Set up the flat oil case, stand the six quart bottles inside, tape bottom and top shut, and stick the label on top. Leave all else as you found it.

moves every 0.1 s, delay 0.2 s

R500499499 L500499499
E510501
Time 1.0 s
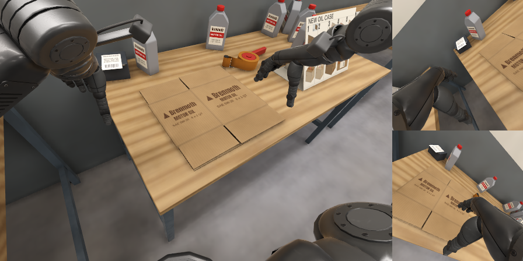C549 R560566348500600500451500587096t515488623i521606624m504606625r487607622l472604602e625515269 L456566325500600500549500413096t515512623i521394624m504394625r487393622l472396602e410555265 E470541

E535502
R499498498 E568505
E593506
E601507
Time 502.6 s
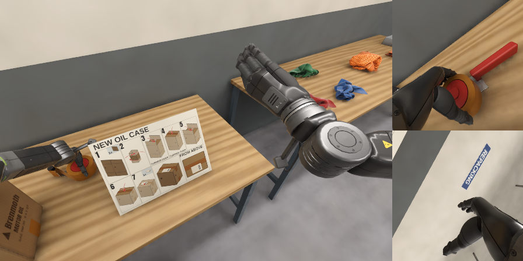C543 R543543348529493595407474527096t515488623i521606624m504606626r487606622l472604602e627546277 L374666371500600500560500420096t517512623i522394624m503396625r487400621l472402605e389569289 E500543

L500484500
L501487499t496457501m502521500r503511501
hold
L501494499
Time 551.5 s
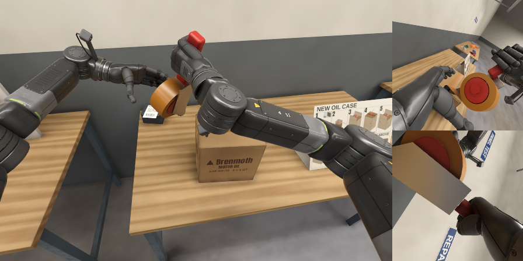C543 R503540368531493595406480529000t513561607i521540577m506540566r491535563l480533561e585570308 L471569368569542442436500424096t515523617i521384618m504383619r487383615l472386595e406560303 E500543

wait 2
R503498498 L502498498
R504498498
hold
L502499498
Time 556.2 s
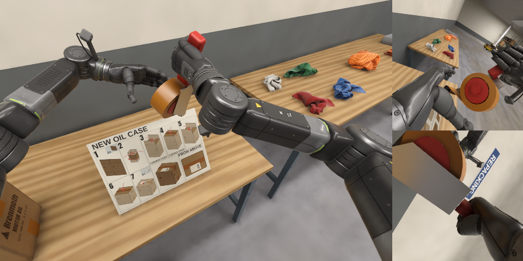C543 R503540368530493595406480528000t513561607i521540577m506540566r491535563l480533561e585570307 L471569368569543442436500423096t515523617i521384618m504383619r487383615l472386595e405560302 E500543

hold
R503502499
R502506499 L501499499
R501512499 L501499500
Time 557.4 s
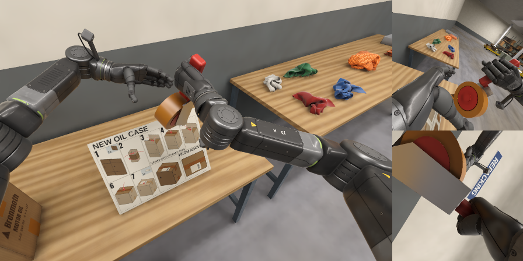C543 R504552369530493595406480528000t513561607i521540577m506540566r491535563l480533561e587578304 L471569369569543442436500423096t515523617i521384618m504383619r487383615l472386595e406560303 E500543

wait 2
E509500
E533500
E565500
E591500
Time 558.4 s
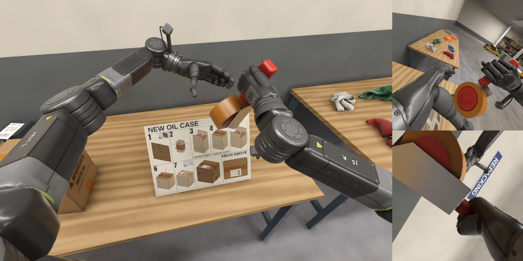C543 R555553359562493578423480560000t513561607i521540577m506540566r491535563l480533561e609578268 L524569371544543421412500452096t515523617i521384618m504383619r487383615l472386595e440560333 E521543

hold
hold
hold
hold
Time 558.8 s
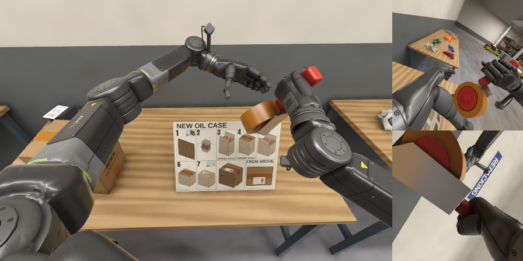C543 R571553351572493569431480570000t513561607i521540577m506540566r491535563l480533561e613578254 L542569367533543416407500464096t515523617i521384618m504383619r487383615l472386595e454560340 E529543

hold
L504503493499502499500
L509509487498505498500
L514515479497507498500
L515516475497508498500e515518497
L513514473e504520496
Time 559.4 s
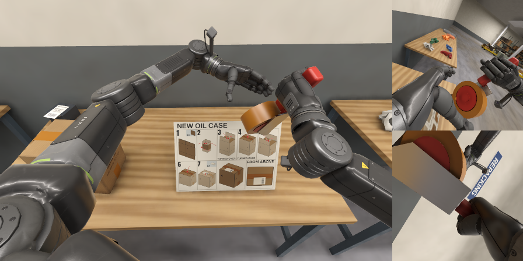C543 R571553351572493569431480570000t513561607i521540577m506540566r491535563l480533561e613578254 L544572364530541414406501467096t515523617i521384618m504383619r487383615l472386595e456561340 E529543

L510511473e496518497
R500498498501500501500 L506508477e490511498
L504506481
L503503488
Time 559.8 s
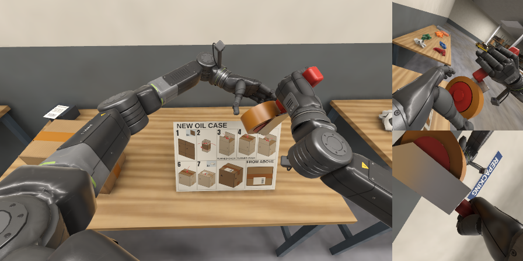C543 R571553351572493569431480570000t513561607i521540577m506540566r491535563l480533561e613578254 L549577354526538411404501473096t515523617i521384618m504383619r487383615l472386595e457568339 E529543

hold
hold
L500499499
hold
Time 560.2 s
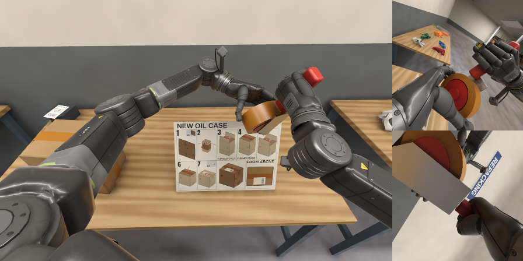C543 R571553351572492569431480570000t513561607i521540577m506540566r491535563l480533561e613578254 L550579351526538411404501473096t515523617i521384618m504383619r487383615l472386595e454570338 E529543

Lt500495503i500506504m500505504r500505503l500505504
hold
Li500507504m500506503r500505503l500505504
Lt500498501i500508504m500507503r500505503l500505504
Lt500503498i500503501m500506503r500505503l500507505
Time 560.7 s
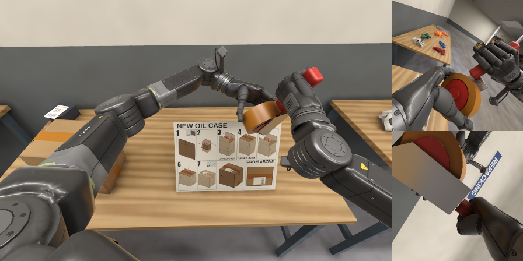C543 R571553351572492569431480570000t513561607i521540577m506540566r491535563l480533561e613578254 L550579351526538411404501473096t515519619i521389622m504387623r488387618l472390598e454570338 E529543

Lm500505502r500505502
Lm500505500r500505501
R500497499500500501500 Lm500505500r500505500l500504502
Lm500505500r500506500l500504502
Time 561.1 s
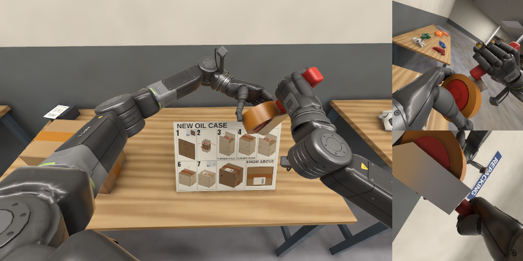C543 R571553351572492569431480570000t513561607i521540577m506540566r491535563l480533561e613578254 L550579351526538411404501473096t515522618i521392623m504394625r488393621l472398604e454570338 E529543

Lm500506500r500506500l500505502
Lt500491503i500504501m500503500r500502500l500497499
R501498498 Lt500474507i500514504m500507501
Lt501458506i499522505m500512501
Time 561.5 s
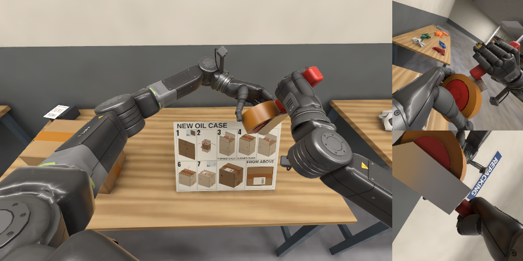C543 R571553351572493569431480570000t513561607i521540577m506540566r491535563l480533561e613578254 L550579351526538411404501473096t515522618i521392623m504399625r488401621l473406607e454570338 E529543

Lt501457503i499524504m500517500
R499498498 L501499498500500500500t501460502i498527504m500520500r500505501
Lr500507501
Lm500521500
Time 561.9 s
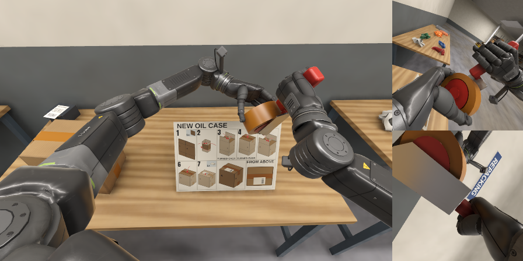C543 R572553351572492569431480569000t513561607i521540577m506540566r491535563l480533561e613578254 L549579351525538411404501473096t515513622i522393623m504395625r487399621l472402605e454570338 E529543

hold
Lr501505501
R499499498501501501500t504520485i499494498m499500498r499501497l501500497
Rt501507496i500497499m500500499r500500498l500500499
Rt500499500i500499500m500500499r500500499l500501500 Lt501462501m501522500r501507501
Rt500499500i500500501m501501499r500500499l499501500
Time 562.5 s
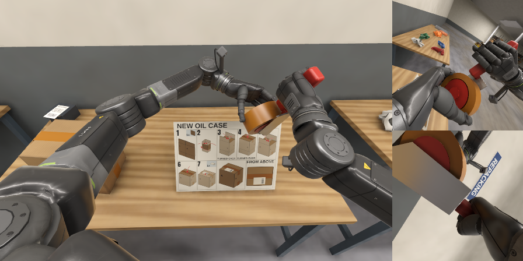C543 R571553351571492570430481569000t513561607i521540577m506540566r491535563l480533561e613578254 L549579351525538411403502474096t515513622i522395623m504395625r487399621l472401605e455570338 E529543

R499498498t499500500i500501501m500501499r500501499l499501500
Rt499500500m500502499r500501499l499501500
Rt500486508i500504519m500501517r499504522l499504519 Lt501463502
Rt500465514i500528542m499519543r497526547l496530543
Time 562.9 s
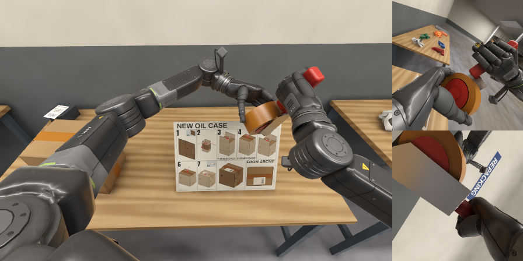C543 R571553351572492569431480569000t514557608i521541578m506540568r491535565l479533563e613578254 L550579351525538411404502474096t515513622i522394623m504395625r487399621l472401605e455570338 E529543

Rt501447513i500552541m498541550r497548550l495553541
Rt501453506i500550523m499548535r498549531l494556520
Rt502467500i500533505m500536514r500537511l498535500
Rt501482499i500517500m500530504r500529502l500517494 Lt498464501i498527504r502506501
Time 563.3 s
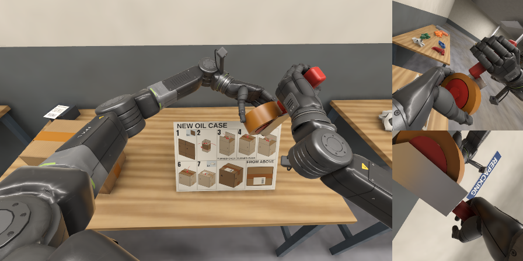C543 R571552351572492569431480569023t513524623i521568620m505557611r488558612l475561607e613578254 L550579351525538411404501473096t517513622i521394623m503395625r487400621l472401605e455570338 E529543

Rl501510495
Rt500496499i500504499 Lt497464502r502507501
Rl499507497 Lt496465502r502509501
Rt500499500m500501500l499506497
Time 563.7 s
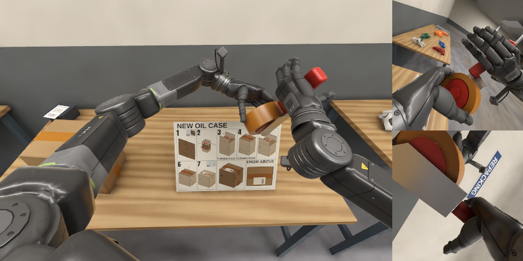C543 R571552351572492569431480570096t515489623i521605625m504603625r488604622l473597606e613578254 L550579351525538411404501473096t517513622i521394623m503395625r487399621l472401605e455570338 E529543

Rr500501500l499504498 Lr503507501
hold
hold
R495499495 Lt498465502
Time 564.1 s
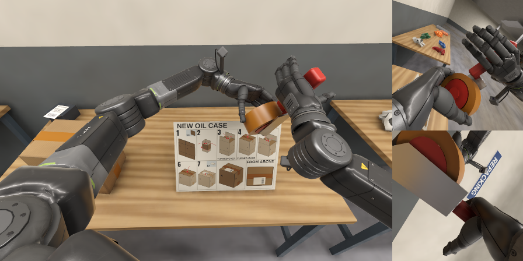C543 R571553351572492569431480570096t515488623i521602625m504606625r487606622l472604602e613578254 L550579351525538411404501473096t515513622i521395623m503395625r487400621l472401605e455570338 E529543

R489499492
R478500486e493501508 Lt498466502m502523501r502509502
R470500481
R464499477
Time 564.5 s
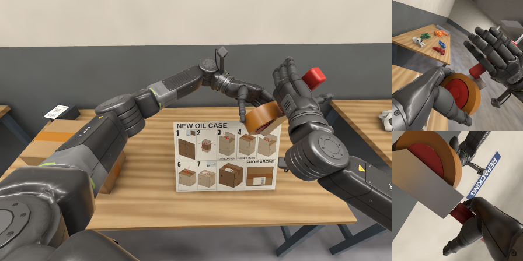C543 R569553349572492569431480570096t515488623i521602625m504606625r487607622l472605602e612579255 L550579351525538411404501473096t514514622i521395623m503395625r487399621l472401605e454570338 E529543

R464498476500500501500
R473493476499501503500
R485485477498503507500
R503473478497505512500
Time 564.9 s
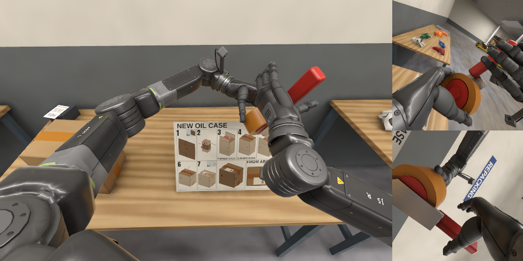C543 R556553341572493569431479569096t515488623i521602625m504606625r487607622l472605602e607580260 L550579351525538411404501473096t515514622i521395623m504395625r487399622l472401605e455570338 E529543

R517465479497507516500e497487510
R528465477496507518500e503485505 Li498528504
R532471475496508518500e505488502
R536480471496508519500e506494497
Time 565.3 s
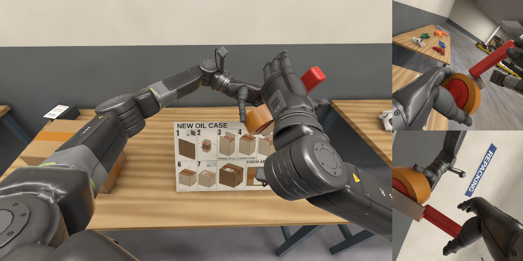C543 R558543334576507564440471575096t515488623i521602625m504606625r487607622l472605602e602579264 L550579351525538411404501473096t515514622i521395623m504395625r487399622l472401605e455570338 E529543

R538486469496508519500e509498493 L499497499
R540492466496508519500 L496491502501499501500
R540494465496508519500 L491483506502497502500
R540496463496508519500 L482471513504493505500
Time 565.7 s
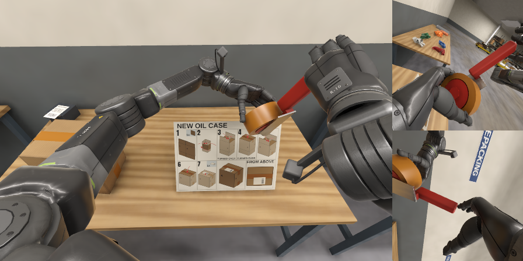C543 R571537323577530556455463581096t515488623i521602625m504606625r487607622l472605602e605576264 L550579351525538411404501473096t515514622i521395623m503395625r487399622l472401605e455570338 E529543

R537496464496508519500e516495486 L474463520505491508500
R535496464496508518500e536474471 L467465526506490509500
R533495464496508517500e548459457 L464474528506490509500
R534496462496508518500e546459448 L461486530506489509500
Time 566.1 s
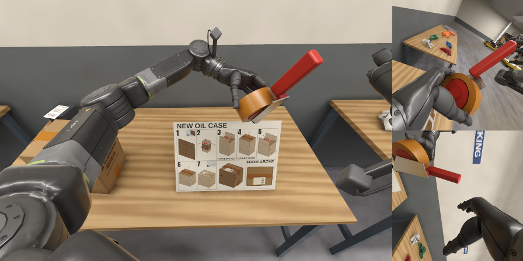C543 R585537309572552546474458587096t515488623i521602625m504606625r487607622l472605602e609576259 L542569357530545416407495464096t515514622i521395623m503395625r487399622l472401605e449564339 E529543

R535497460496508519500e537470445 L456491533506489509500
R534497459496507520500e531477440 L453496534507489509500
R533497459495507519500e527480435 L451497534507489509500
R532498458495508519500e522479428 L450497533507489510500
